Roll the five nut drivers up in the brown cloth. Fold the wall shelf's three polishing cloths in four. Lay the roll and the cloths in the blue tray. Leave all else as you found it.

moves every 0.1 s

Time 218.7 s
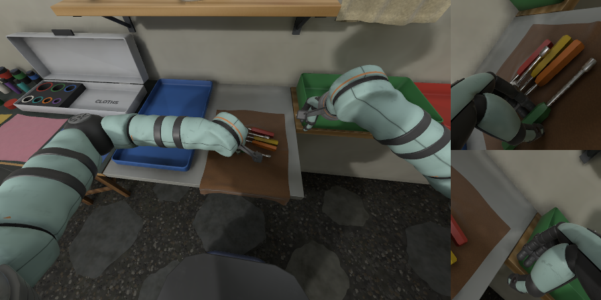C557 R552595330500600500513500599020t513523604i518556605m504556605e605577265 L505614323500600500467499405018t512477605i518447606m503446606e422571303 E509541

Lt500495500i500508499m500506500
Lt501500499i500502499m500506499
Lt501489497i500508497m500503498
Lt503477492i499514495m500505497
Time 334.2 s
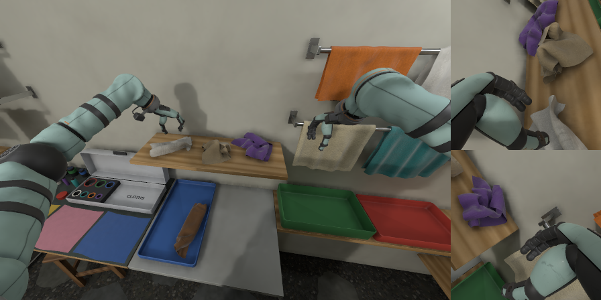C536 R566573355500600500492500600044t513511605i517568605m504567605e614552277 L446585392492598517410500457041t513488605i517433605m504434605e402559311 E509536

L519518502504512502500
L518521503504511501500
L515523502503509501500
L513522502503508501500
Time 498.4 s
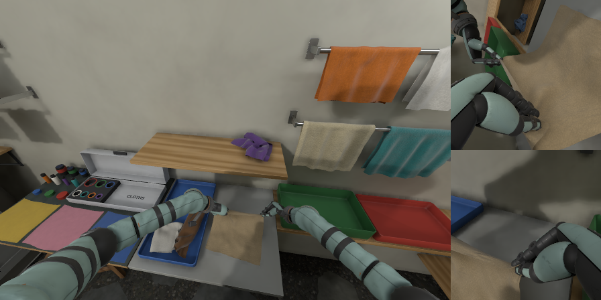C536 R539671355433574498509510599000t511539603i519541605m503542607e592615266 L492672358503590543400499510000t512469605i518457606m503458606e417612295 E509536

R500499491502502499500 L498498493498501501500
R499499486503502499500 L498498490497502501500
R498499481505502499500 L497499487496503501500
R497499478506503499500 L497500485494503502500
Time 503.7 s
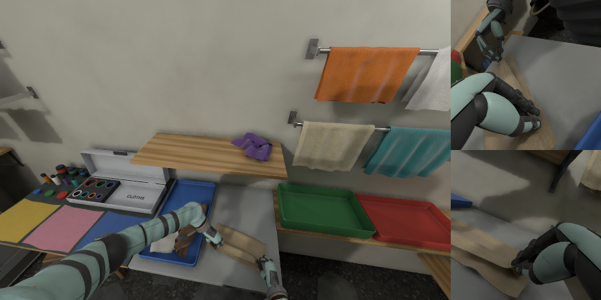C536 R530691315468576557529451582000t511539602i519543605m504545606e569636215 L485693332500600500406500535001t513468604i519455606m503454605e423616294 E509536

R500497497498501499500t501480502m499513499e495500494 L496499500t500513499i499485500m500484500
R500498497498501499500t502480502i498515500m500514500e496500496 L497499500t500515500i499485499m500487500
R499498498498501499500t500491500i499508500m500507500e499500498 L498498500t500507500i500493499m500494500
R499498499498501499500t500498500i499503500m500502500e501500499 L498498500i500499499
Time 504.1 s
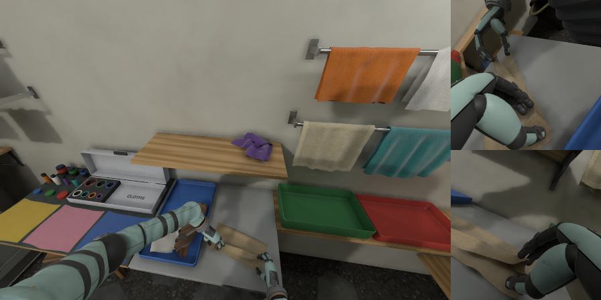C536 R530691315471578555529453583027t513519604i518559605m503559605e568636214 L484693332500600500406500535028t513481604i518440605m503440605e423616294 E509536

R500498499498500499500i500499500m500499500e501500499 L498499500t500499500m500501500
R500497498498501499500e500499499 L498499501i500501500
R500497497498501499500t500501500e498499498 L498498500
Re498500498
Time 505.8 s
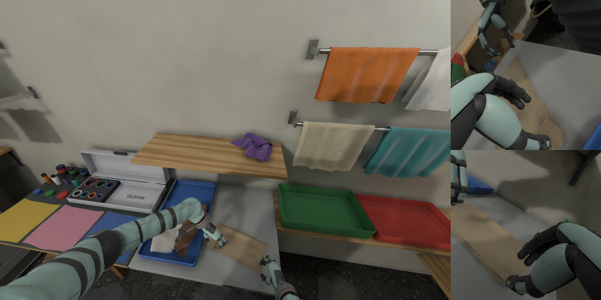C536 R533686308468589533511469594024t513521604i518558605m503558605e587631217 L486687332500600500407500537050t513492604i518429605m503429605e420614295 E509536

R516483495493487497500 L510492499500501500500
R516482496493487497500 L512492499500502500500
R516481497493488497500 L514493499
R517481498494490497500e537464531 L515494499500501500500
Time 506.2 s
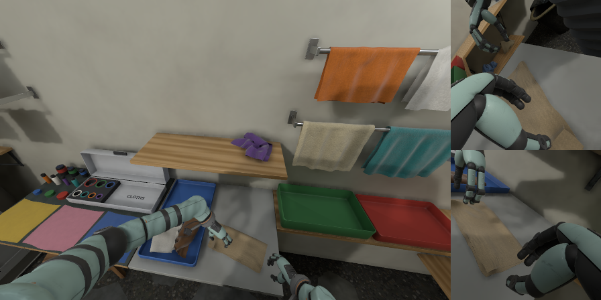C536 R539680306468593519494478597024t513521604i518558605m503558605e607618229 L490684332500600500408500538050t513492604i518429605m503429605e423613296 E509536

R517481500497491496500e531463530 L516495498
R517481501498491496500e526463527 L515495498501501500500
R517480501498491496500e523462525 L515496499
R517479502498492496500e521457530 L514498499
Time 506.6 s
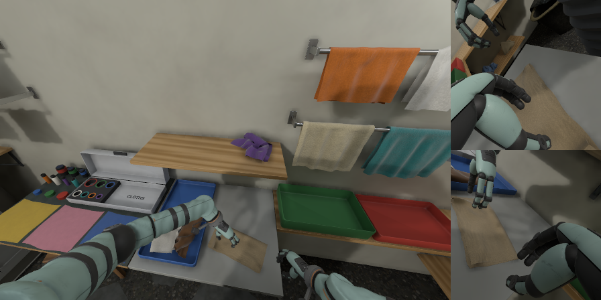C536 R548671306472595510478483596024t513521604i518558605m503558605e619602241 L498683332500600500408500540050t513492604i518429605m503429605e428613298 E509536

R518479504498492496500e518450535 L513499499
R519479505497492496500e513446535 L513500498
R520478505497492496500e508446531 L513500499
R519479506498492496500e504451525 L512501499
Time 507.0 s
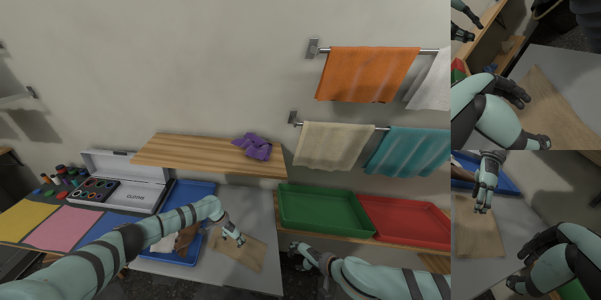C536 R557662308477597504466488593024t513521604i518558605m503558605e625579254 L504683332500600500408500540050t513492604i518429605m503429605e433613299 E509536

R517481505498493497500e501458519 L511501498
R513485504498495498500e499469513 L509501498
R509489503499496498500e497478511 L505500498
R504493502e498489506 L502499499
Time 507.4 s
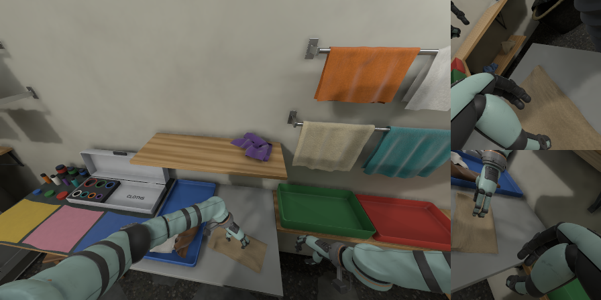C536 R562657309480598501460491591024t513521604i518558605m503558605e625565260 L508685331500600500408500540050t513492604i518429605m503429605e437613299 E509536

hold
hold
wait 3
R498498499 L498499499
hold
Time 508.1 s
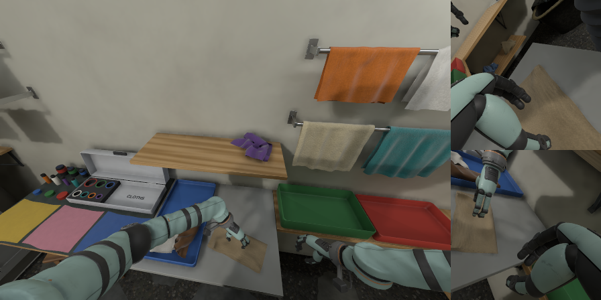C536 R562657310480598501459491591024t513521604i518558605m503558605e625565260 L508685331500600500408500540050t513492604i518429605m503429605e437613299 E509536

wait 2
Lt500501500i500499500m500501500
L499498499t500505501i499494501m500510496
Lt500511501i497488501m501525484
Lt500515500i495485499m501530468
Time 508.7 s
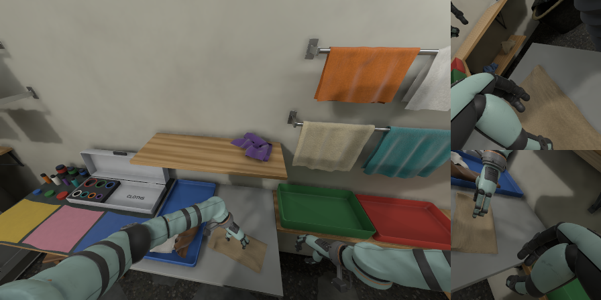C536 R562657310480598501459491591024t513521604i518558605m503558605e625565260 L508685331500600500408500540053t512497605i517422606m504442600e437613299 E509536

Lt500514498i496489497m501522466
hold
hold
Lm501501495
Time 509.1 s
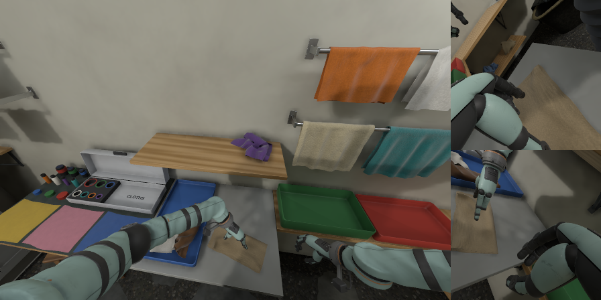C536 R562657310480598501459491591024t513521604i518558605m503558605e625565260 L508685331500600500408500540059t512510603i513414605m505463567e437613299 E509536

Lm501500496
hold
hold
hold
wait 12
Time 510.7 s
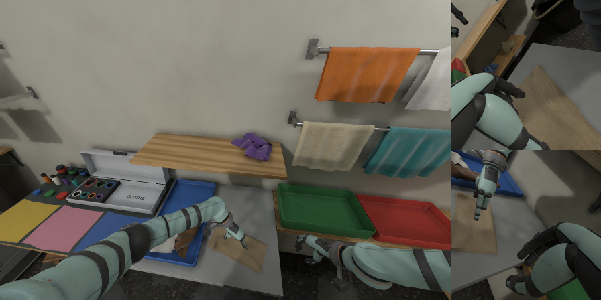C536 R562657310480598501459491591024t513521604i518558605m503558605e625565260 L508685331500600500408500540059t512511603i513415605m506463563e437613299 E509536

L500500499500501500500t500494501i500502500
L500501499t500488501i500507500
L501502499t500484501i500511500
L502503498500501500500t500487500
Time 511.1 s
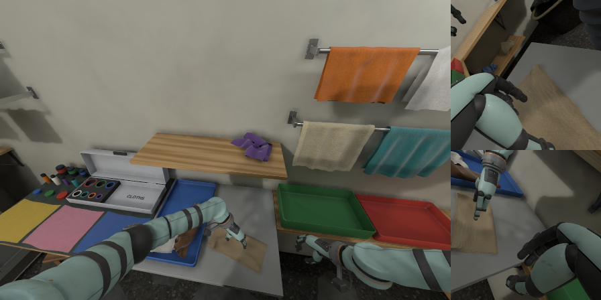C536 R562657310480598501459491591024t513521604i518558605m503558605e625565260 L509686331500600500409500541041t513498604i513425606m506463563e439613299 E509536

L502505498t500489500i500509499
L501505499500501499500t500494500i500504500
L500505499t500496500i500505500
L500506498500501500500t500493500i500506500m500500499
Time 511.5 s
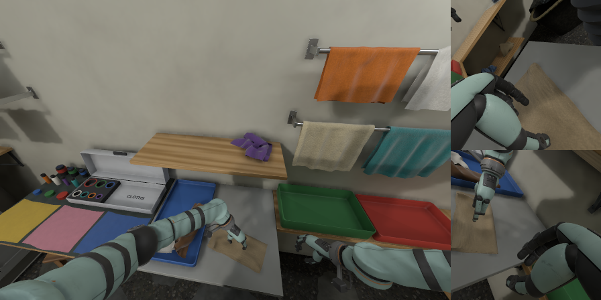C536 R562657310480598501459491591024t513521604i518558605m503558605e625565260 L509689331500600500409500542030t512489604i513431605m506463563e442614298 E509536

L499506498t500499500i500502500
L499505499t500494499i500507499
L499505500t500502500i500498500
L499504499m500500501
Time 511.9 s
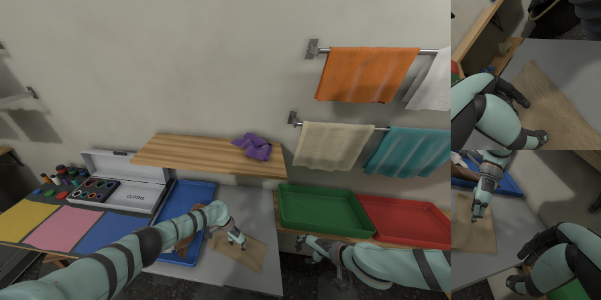C536 R562657310480598501459491591024t513521604i518558605m503558605e625565260 L509692331500600500410500543025t512486604i513435605m506463562e445614297 E509536

L499503499
L499502499
hold
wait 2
L499499499
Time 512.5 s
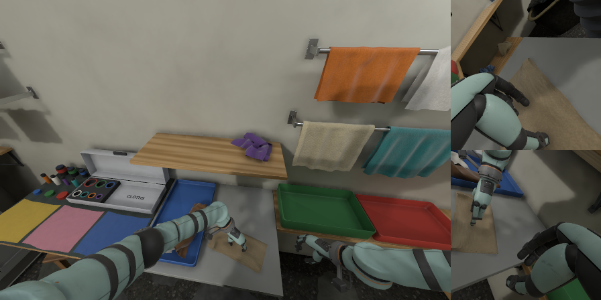C536 R562657310480598501459491591024t513521604i518558605m503558605e625565260 L509693331500600500410500543028t512488604i513432605m506463563e446615297 E509536

L499500499
L499500500
L499500500
L499500499
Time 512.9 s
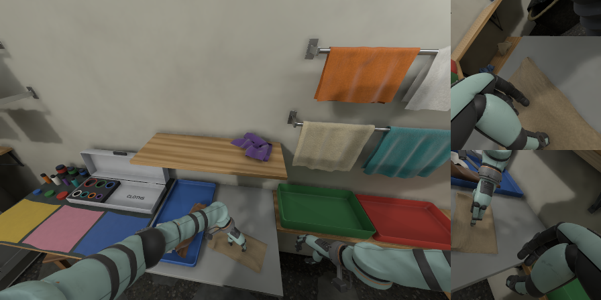C536 R562657310480598501459491591024t513521604i518558605m503558605e625565260 L509694331500600500409500543028t512488604i513432605m506463563e447615297 E509536

L499501498
hold
hold
R499499500
hold
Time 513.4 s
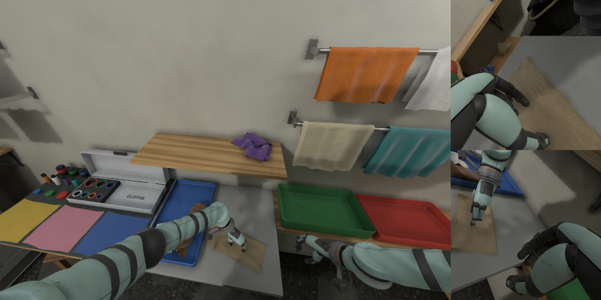C536 R562657310480598501459491591024t513521604i518558605m503558605e625565261 L509694331500600500409500543028t512489604i513433605m506463563e447615297 E509536

hold
Lt501494500i500505500
L499501499
hold
Lt500495500i500505500
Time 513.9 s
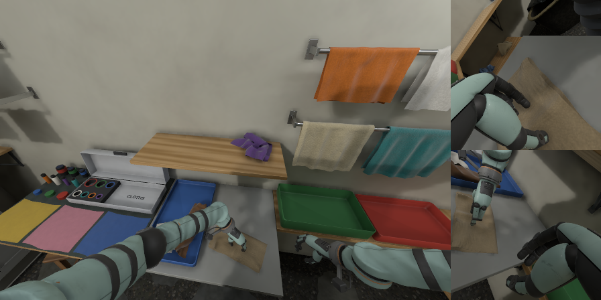C536 R562657310480598501459491591024t513521604i518558605m503558605e625565261 L510694331500600500410500543024t513486604i513435605m506463563e448615297 E509536

L498502499i500505500
Lt500496500i500505500
Lt500496500i500505500
L498501498t500495500i500505500
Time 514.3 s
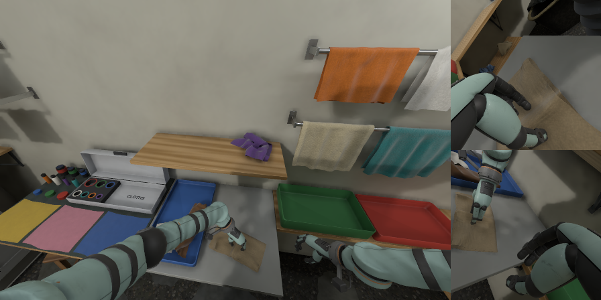C536 R562657310480598501459491591024t513521604i518558605m503558605e625565261 L510694332500600500409500543019t513483605i512440605m506463563e448615297 E509536

Li500505500
Lt500495500i500506500
L498502499t500495500i500506500
Lt500495500i501506500
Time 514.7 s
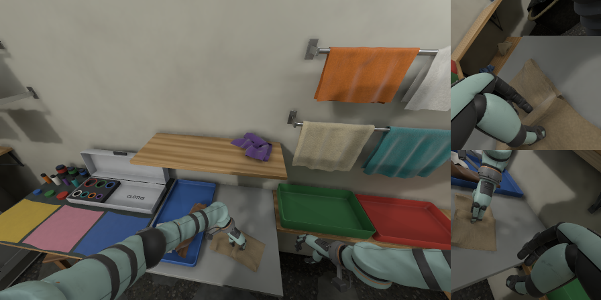C536 R562657310480598501459491591024t513521604i518558605m503558605e625565261 L510694331500600500409500543012t513479605i512445606m506463563e448615297 E509536

Lt500495500i501506500
L498501499t500495500i501506500
Lt500494500i500506500
Lt500494500i501507500
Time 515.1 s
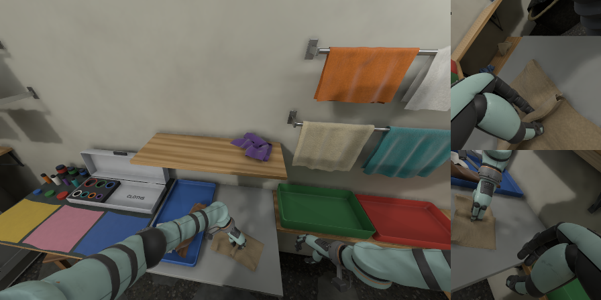C536 R562657310480598501459491591024t513521604i518558605m503558605e625565261 L510694331500600500410500543005t512475605i513451606m506463563e448615297 E509536

L498502498t500493500i501507499
Lt500495499i500504499
Lt502485495i503516494m500500498
L498501499t503474490i505527488m500500497
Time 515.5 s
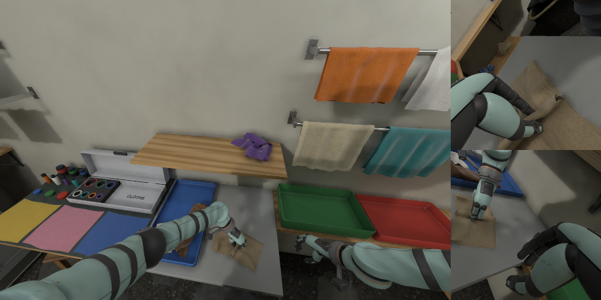C536 R562657310480598501459491591024t513521604i518558605m503558605e625565261 L510694331500600500409500543003t512473606i513453606m506463563e448615297 E509536

Lt505468484i507533481
L499501499t504471486i505529483m500500497
Lm500500497
hold
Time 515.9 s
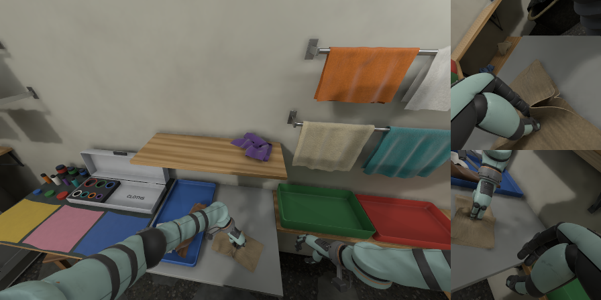C536 R562657310480598501459491591024t513521604i518558605m503558605e625565261 L510694331500600500409500543000t511469604i514458605m506463558e448615297 E509536

Lt505470485m500500497
hold
Lm500500497
L498502498
Lm500500498
L498501499m500499498
hold
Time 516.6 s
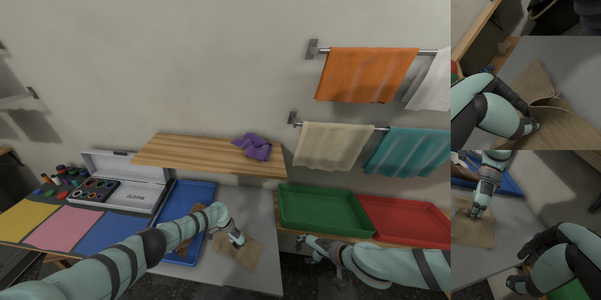C536 R562657310480598501459491591024t513521604i518558605m503558605e625565261 L510694331500600500409500543000t511469604i514458605m506463554e448615297 E509536

hold
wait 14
L499497499
L498494499
L498488498
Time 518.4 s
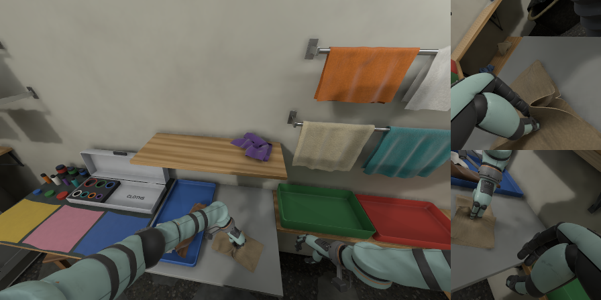C536 R562657310480598501459491591024t513521604i518558605m503558605e625565261 L509694331500600500409500542000t511469604i514458605m506462553e446615297 E509536

L499483498
L499480499
L498478499
L499477499499500500500
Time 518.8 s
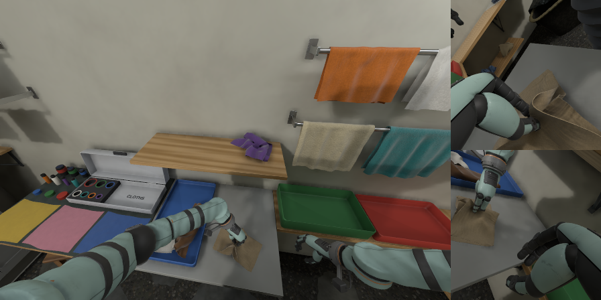C536 R562657310480598501459491591024t513521604i518558605m503558605e625565261 L509685331500600500409500542000t511469604i514458605m506462553e439614298 E509536

L499478499
L499478500
L498478500500500500500
L498478499
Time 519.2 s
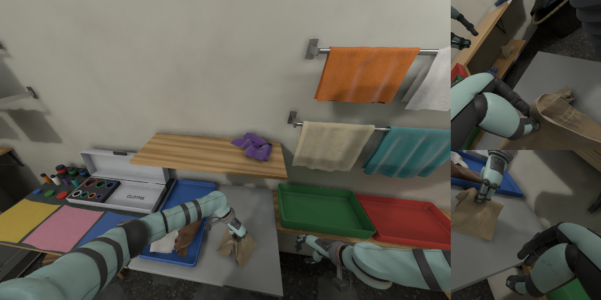C536 R562657310480598501459491591024t513521604i518558605m503558605e625565260 L509676331500600500409500542000t511469604i514458605m506462553e435611301 E509536

L497478499
L497477499
L498478499
L498480500
